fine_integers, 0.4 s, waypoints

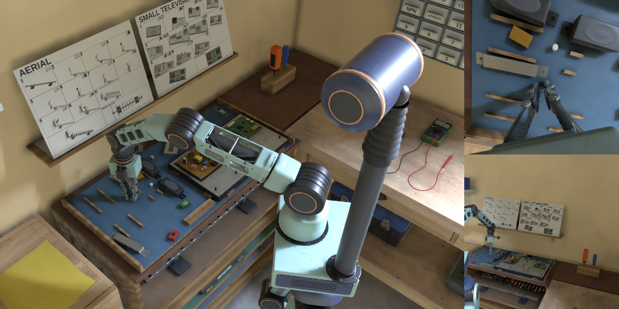R 630 -242 32, 0 0 -100, -100 6 0, 12. Base. Camera 126 856 1299, 9 -73 -68, -99 -14 1
62973,-24172,3185,-21573,22817,-14,1175,0,0,0

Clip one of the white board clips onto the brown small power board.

62733,-24301,4717,-21672,22721,-16,0,-3,-4,2
